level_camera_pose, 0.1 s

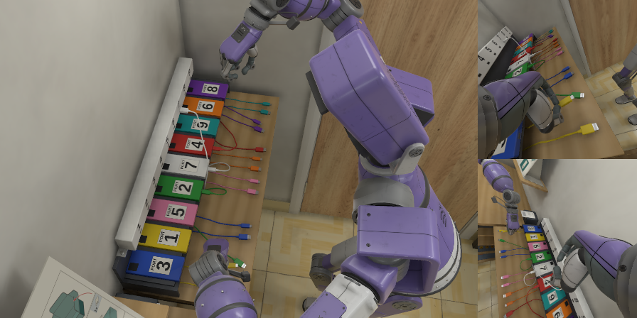R 3 815 832, 1 100 0, -81 1 -58, 4, tips 18 33 107, 18 61 108, 6 44 74, -10 40 66. L -42 1165 473, 3 100 -6, -1 -6 -100, 0, tips 18 -37 106, 19 -52 107, 7 -45 63, -11 -43 56. Base. Camera 2078, 0 82 58, 100 0 0
R501704458501600500419501442004t500500500i500500500m500500500r500500500 L489791368503600494499494400000t500500500i500500500m500500500r500500500 B500500500

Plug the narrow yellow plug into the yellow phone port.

Rm500499500 L486784370503600495526495404000t501494497i501506497
